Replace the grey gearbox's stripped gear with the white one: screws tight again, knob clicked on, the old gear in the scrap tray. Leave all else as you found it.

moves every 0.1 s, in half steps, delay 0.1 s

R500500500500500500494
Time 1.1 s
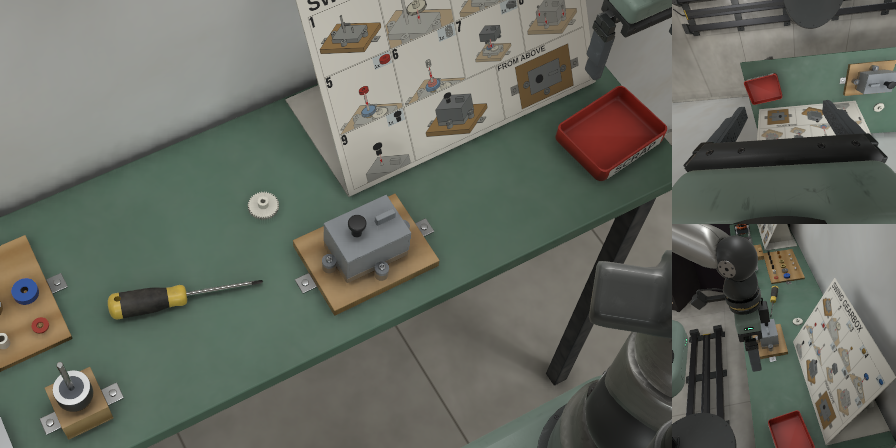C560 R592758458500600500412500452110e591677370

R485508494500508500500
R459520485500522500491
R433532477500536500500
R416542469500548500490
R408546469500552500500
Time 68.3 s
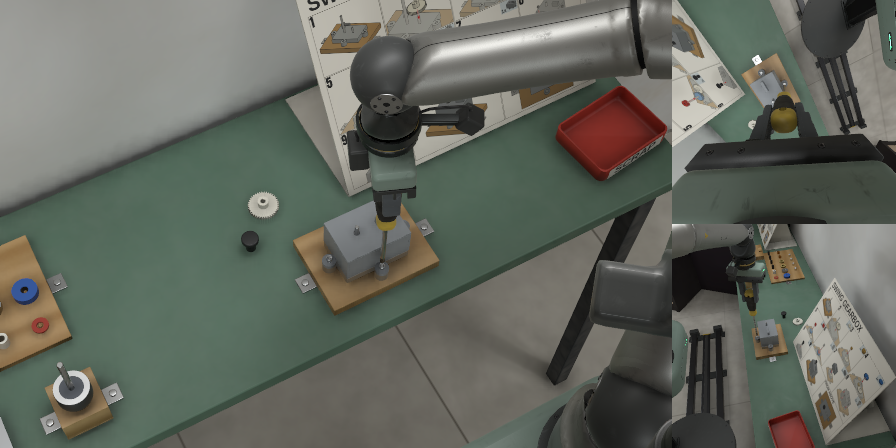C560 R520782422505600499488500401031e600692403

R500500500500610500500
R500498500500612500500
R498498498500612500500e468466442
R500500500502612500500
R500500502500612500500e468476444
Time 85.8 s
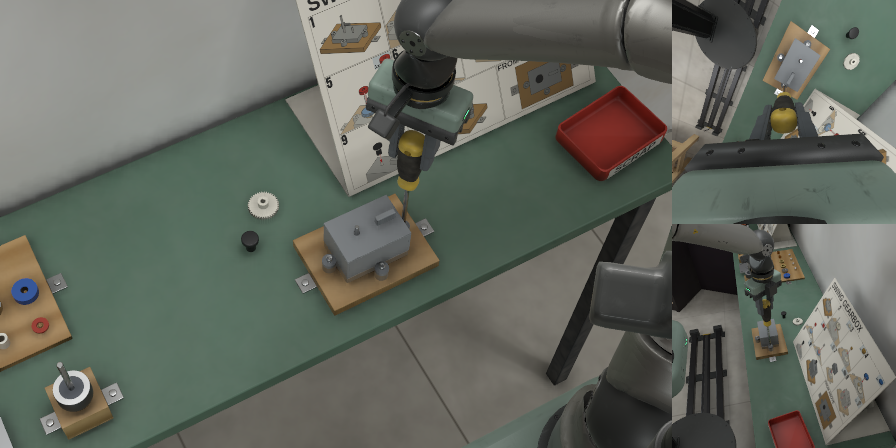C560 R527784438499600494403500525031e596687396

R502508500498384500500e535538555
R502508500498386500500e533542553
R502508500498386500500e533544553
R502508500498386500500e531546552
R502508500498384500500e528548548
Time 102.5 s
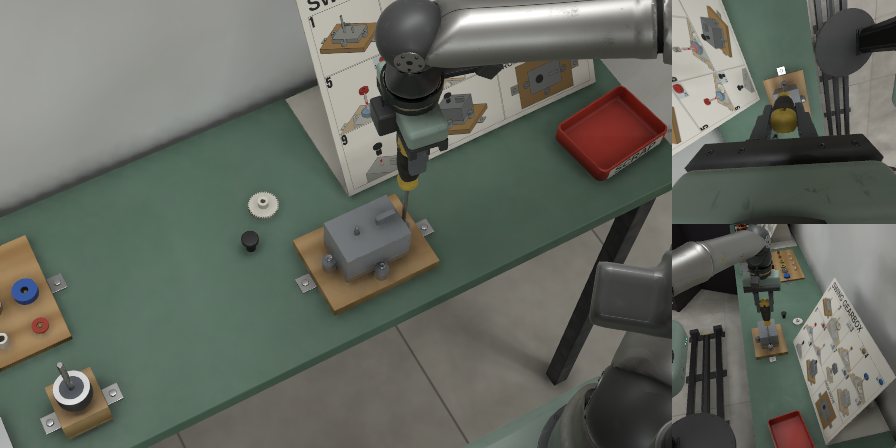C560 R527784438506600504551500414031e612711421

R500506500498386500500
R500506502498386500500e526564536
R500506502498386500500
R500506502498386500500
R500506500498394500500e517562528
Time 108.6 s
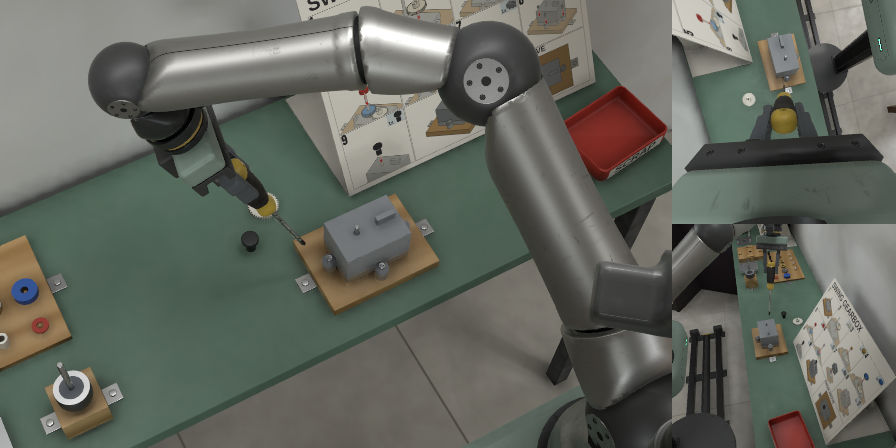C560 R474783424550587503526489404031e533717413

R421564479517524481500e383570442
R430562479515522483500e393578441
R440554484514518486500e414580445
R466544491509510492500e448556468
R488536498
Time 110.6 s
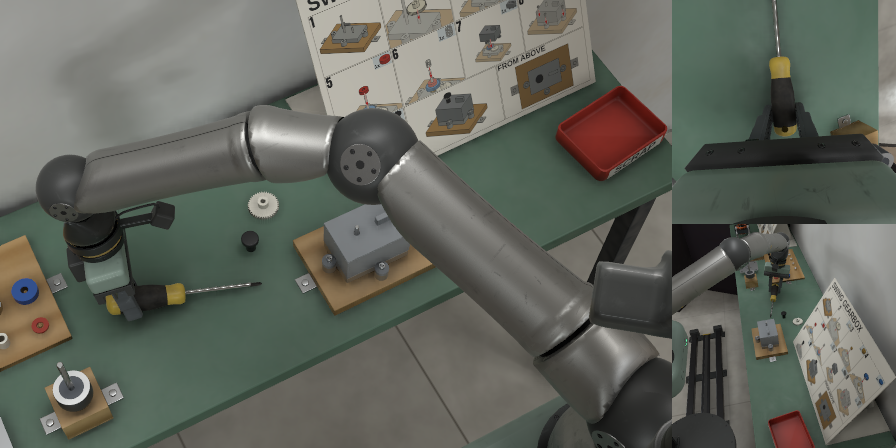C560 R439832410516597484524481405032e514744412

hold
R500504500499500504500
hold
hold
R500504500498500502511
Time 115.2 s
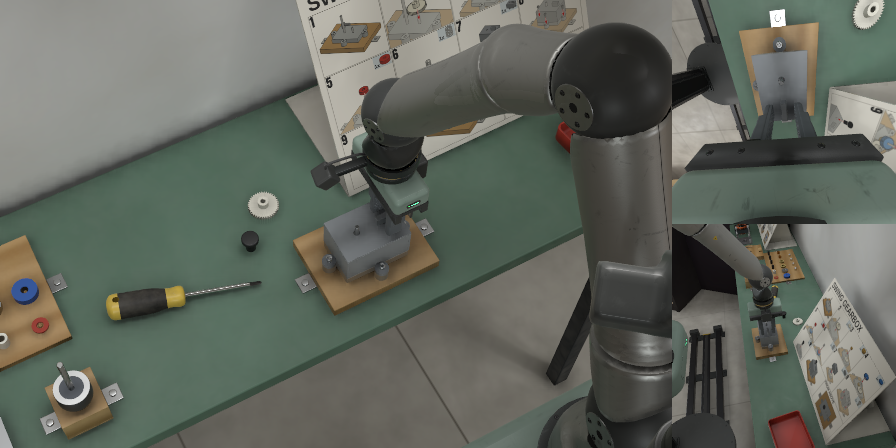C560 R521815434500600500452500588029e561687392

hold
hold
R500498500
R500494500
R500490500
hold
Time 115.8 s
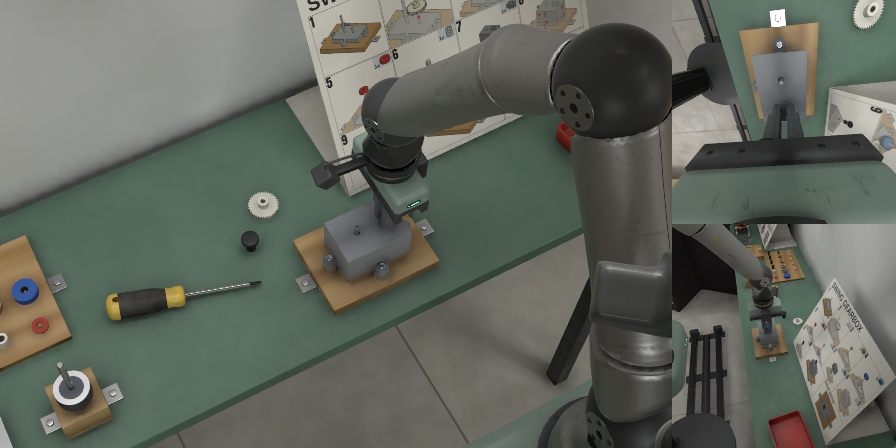C560 R521814434500600500452500588007e562686391

hold
hold
R500476500
R498452500
R500432498
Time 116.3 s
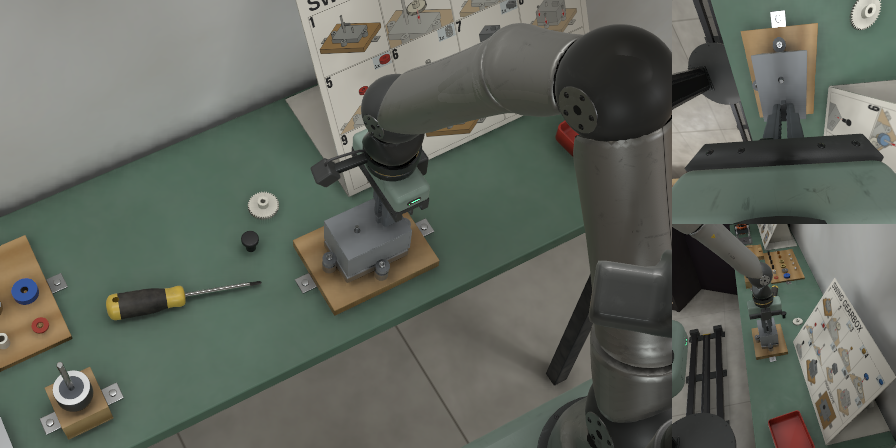C560 R521810435500600500452500588007e563685388

R504426501
R527436516
R554458532
R574492542
R583522547
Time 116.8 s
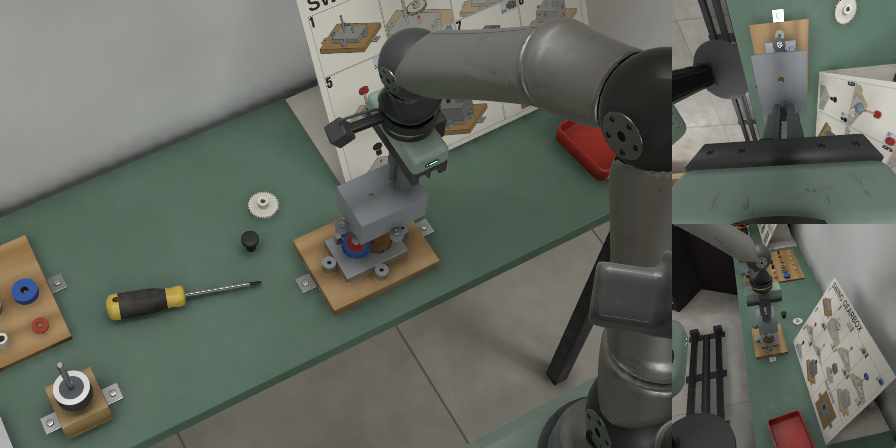C560 R529795439500600500452500588007e571681381

R583546547
R581556545
R581558545e521522555
R578558544
R569556539
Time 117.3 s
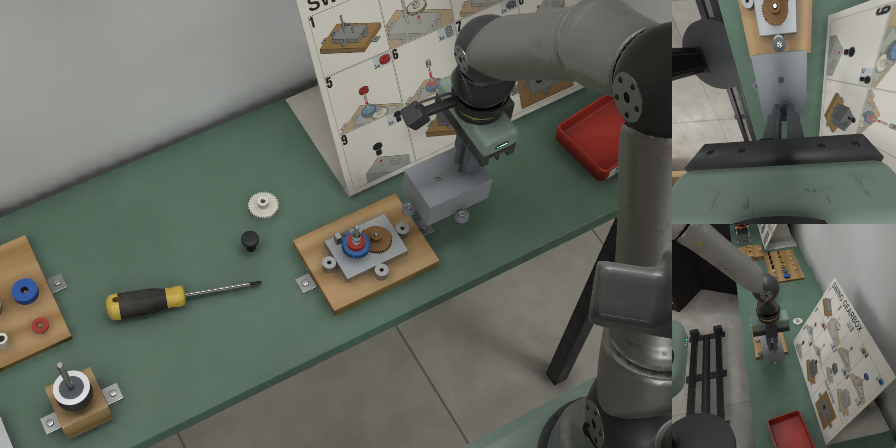C560 R551808452500600500452500588007e575686395

R554550532
R534540519
R515530508
R504516501
R500504500
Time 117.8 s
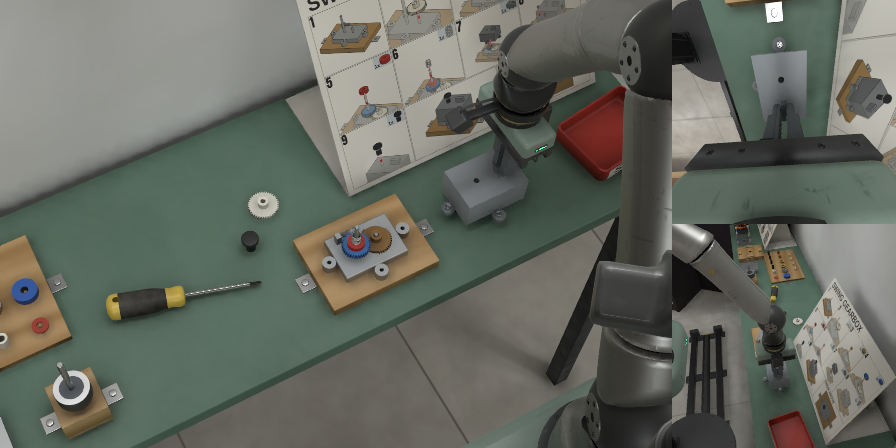C560 R562820458500600500452500588007e577691403

hold
hold
hold
R500510500
R500518500
hold
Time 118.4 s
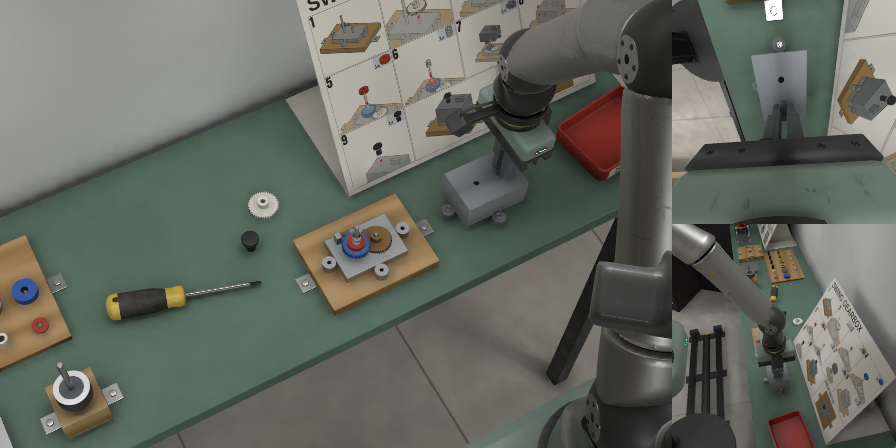C560 R562822458500600500452500588007e577692405

R500502500
hold
hold
R500502500500500500521
hold
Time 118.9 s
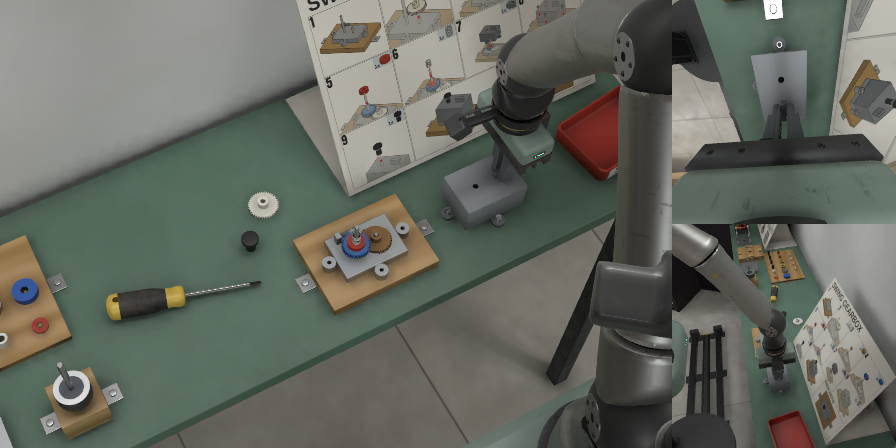C560 R562822458500600500452500588019e577692405

hold
hold
R500498500
R500486500
R496470499500498500500
R477454486500486500500
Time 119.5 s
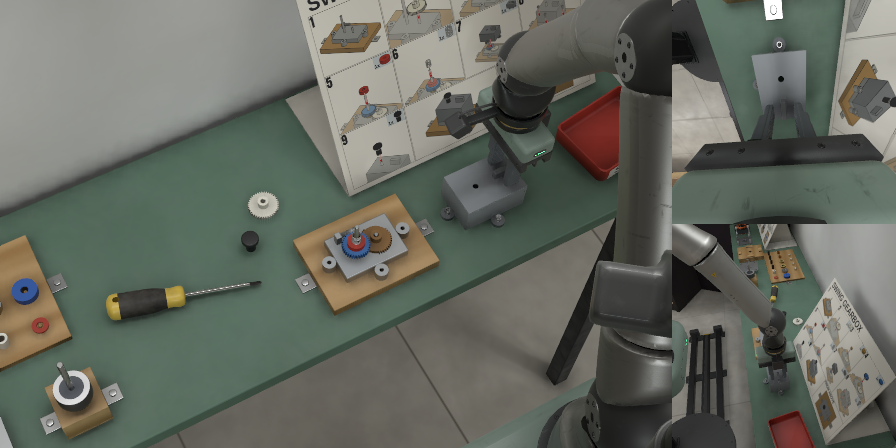C560 R561819458500600500451500587028e577690403

R455448473500472500504
R432460459500458500500
R417478451500448500503
R410488448500444500500
R412488448498444500503
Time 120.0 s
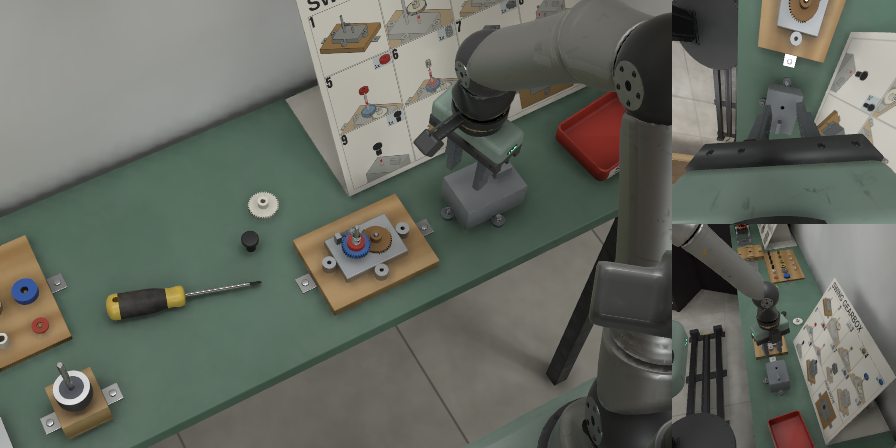C560 R543810446500600501421500561035e573685393

R412488448498444500500e484496488
R410488448500444500500e485498492
R412488448500444500500
R415492449500446500504
R430510459498456500500
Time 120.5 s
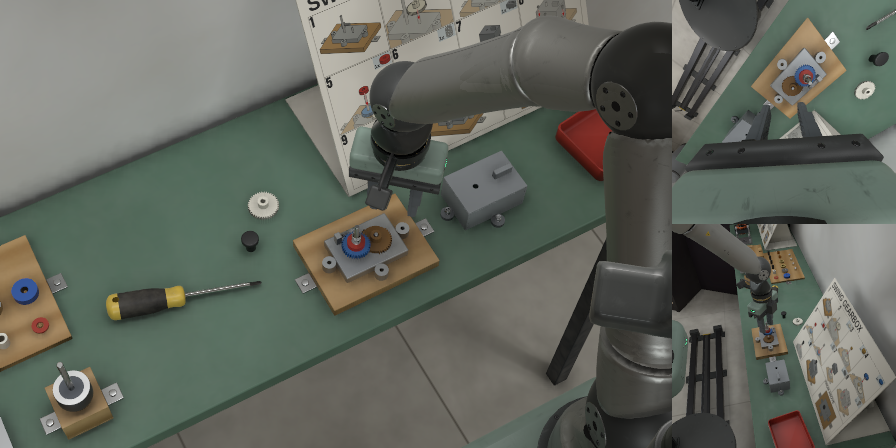C560 R518807432501600501401500512042e567685390

R450528470498468500500
R473534486500484500500
R491528495
R500516500500500502500
hold
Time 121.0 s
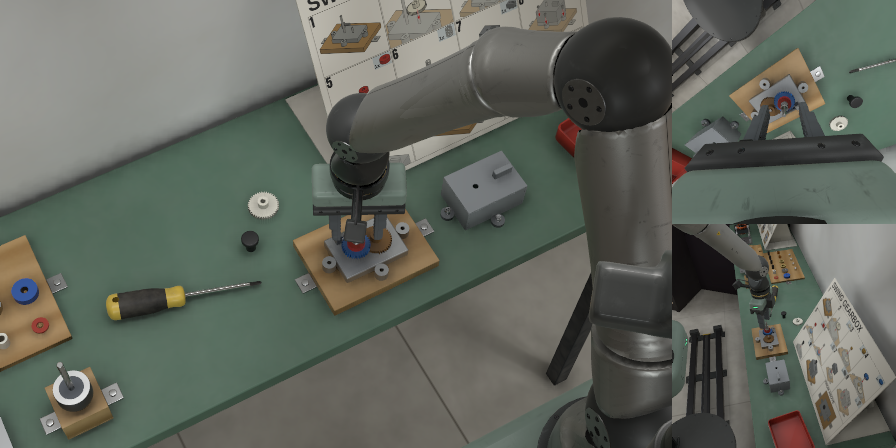C560 R512814428500600500400500497042e562688395

hold
R500500500
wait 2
R500522500
R500544500
R498550502
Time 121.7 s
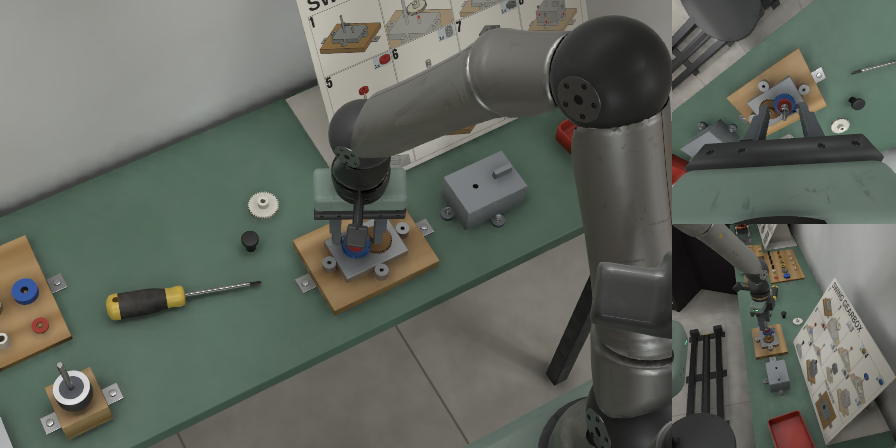C560 R512819428500600500400500497042e560690397

R500542500
R500524500
hold
hold
R500500500500500500497
R500500500500500500496
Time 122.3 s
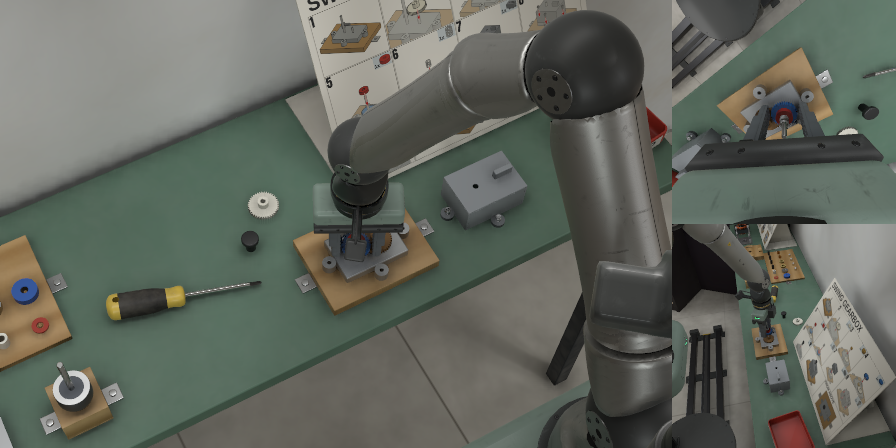C560 R511825428500600500400500497042e557693400

R500500500500500500497
hold
R500500500500500500497
hold
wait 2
R500478500
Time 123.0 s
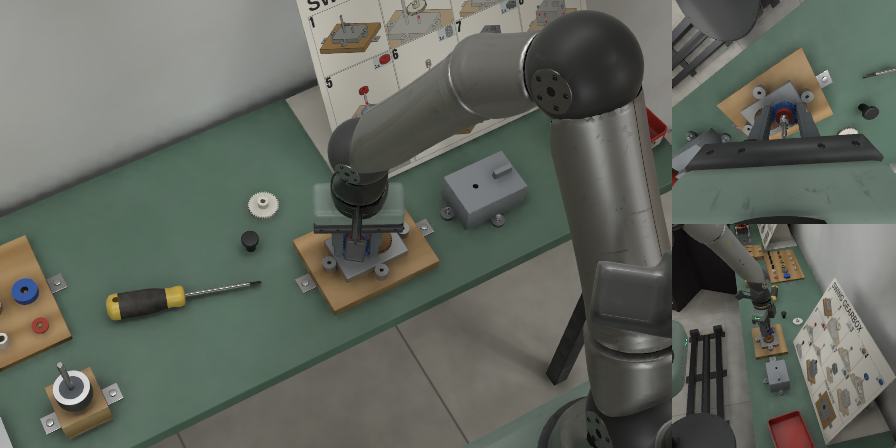C560 R512825428500600500400500497035e557693400

R500456500
R500438500
R497432496
R478446479
R457470461
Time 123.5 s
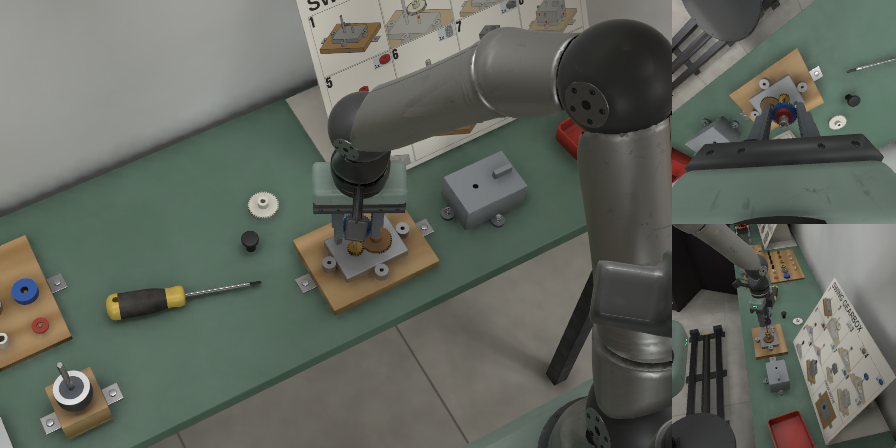C560 R510810426500600500400500497035e563686391

R445512448
R440550441e448526519
R437568439
R438568441
R446562446500500500500
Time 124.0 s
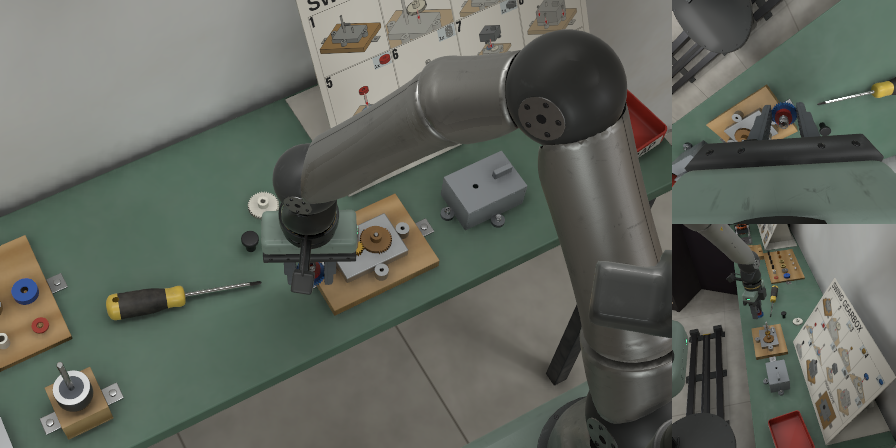C560 R493821411500600500400500497035e548693394

R456558457
R473546474
R488532490
R498516498
R500506500
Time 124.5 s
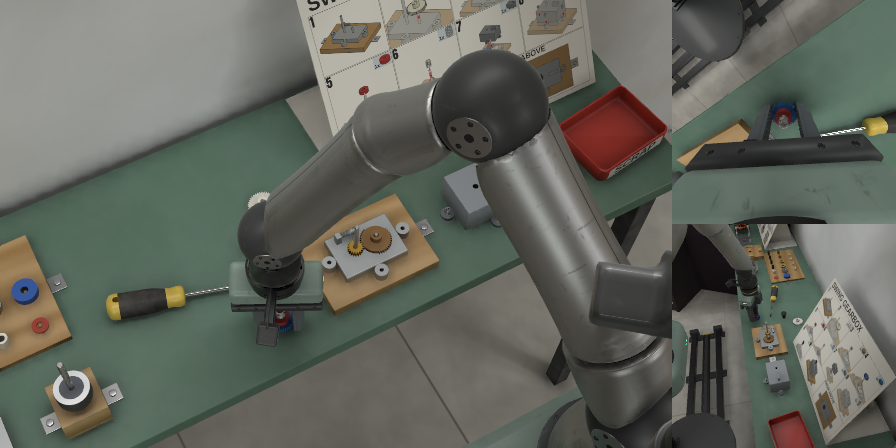C560 R487832404500600500400500497035e537699395

hold
hold
hold
R500508500
R500516500
R500514500
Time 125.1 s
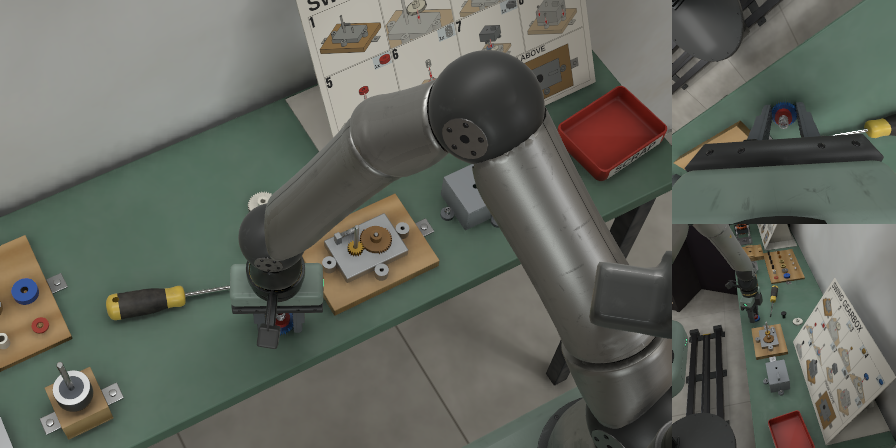C560 R487834404500600500400500497035e536700395

hold
hold
R502504500500500500511
hold
hold
hold
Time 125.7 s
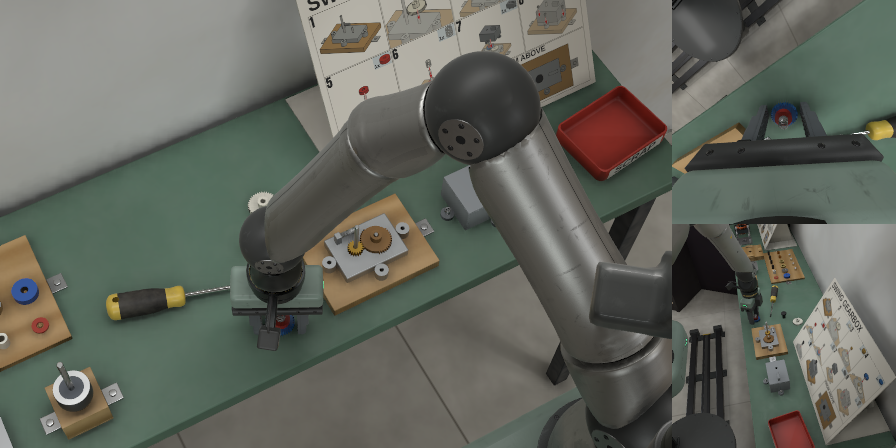C560 R487834404500600500400500497046e536700395

R500498500
R500484500
R500468500
R502458500
R508448509500508500497
R524436522500524500500
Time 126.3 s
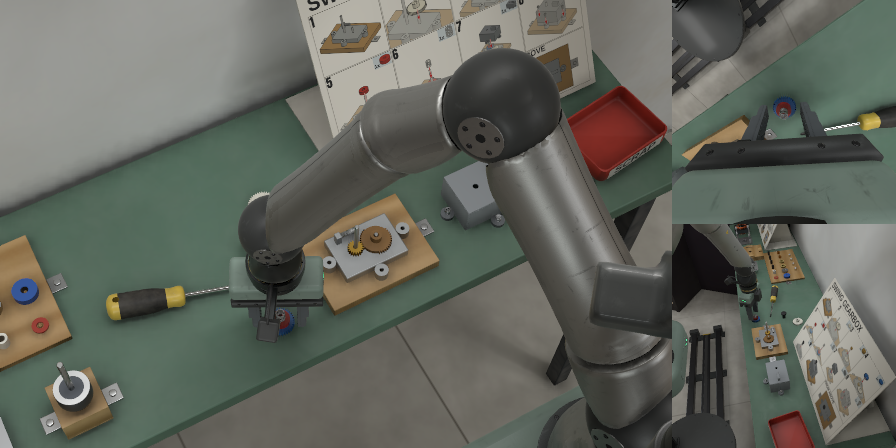C560 R488825405500600500400500500043e542695392

R543436538500542500497
R558450553500558500500
R565462562498568498497e549476492
R570464565498570498500e547480492
R570468565500570500497e541482489
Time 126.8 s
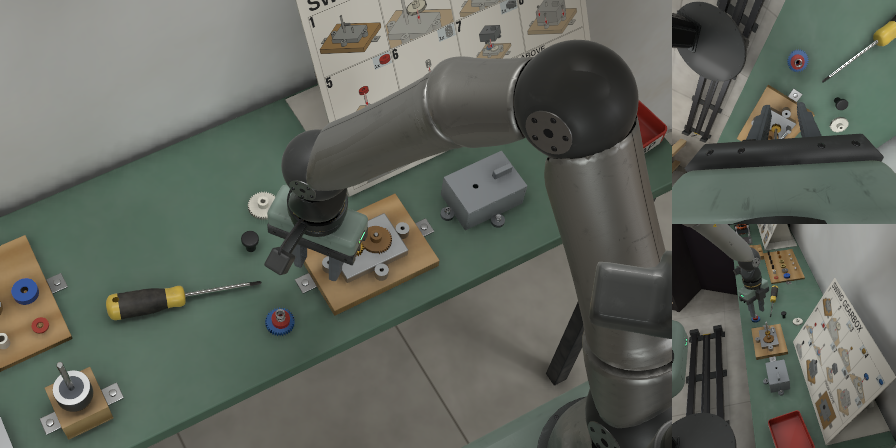C560 R503812419500600499414500552037e556687388

R572478565502572500500e532486495
R562504557500562498497e515498508
R543536539500544500500e496512525
R524548524502526500500
R514538514502514500500
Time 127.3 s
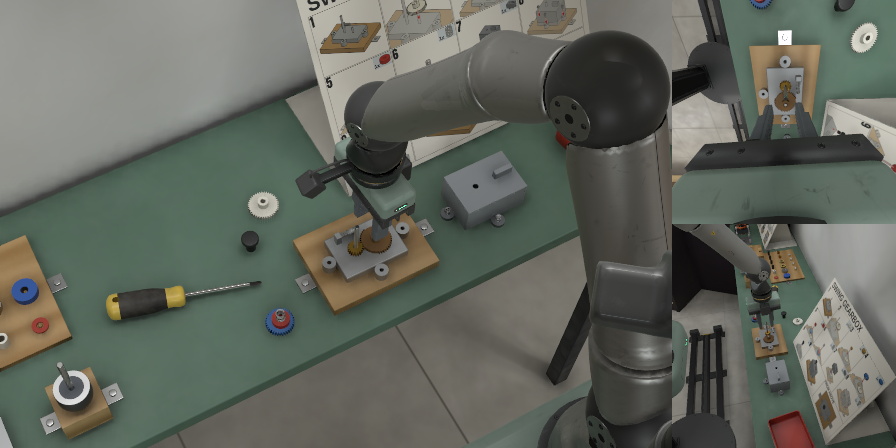C560 R517815432500600500449500586031e559687391

R507522507500506500500
hold
hold
hold
R500500500
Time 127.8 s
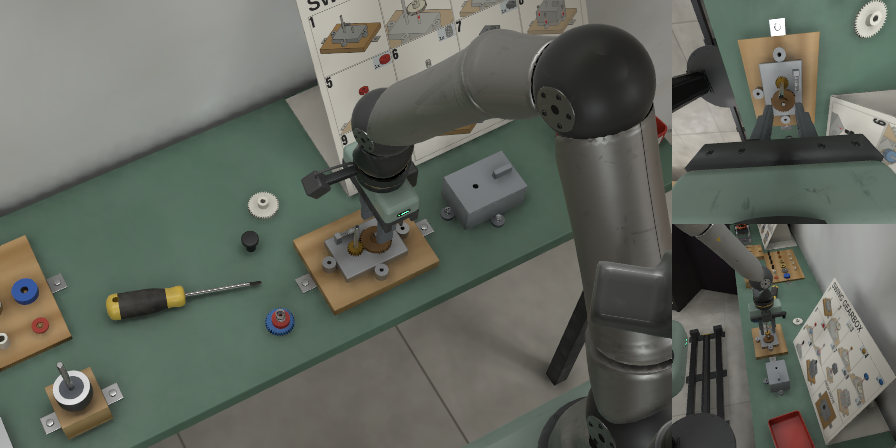C560 R518818433500600500452500588031e558688393

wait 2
R500514498
R502528498
R502532500
R500528500
R500516500
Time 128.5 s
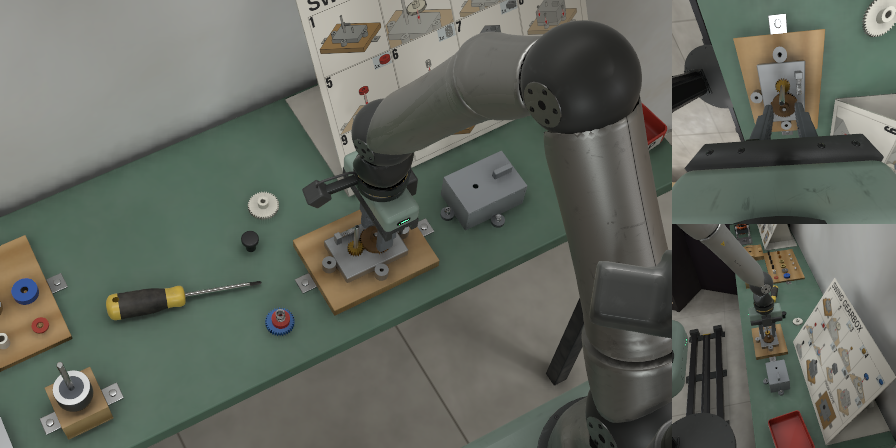C560 R518824433500600500452500588031e555691396

R500506500
hold
R500500500500500500494
hold
R500500500500500500494
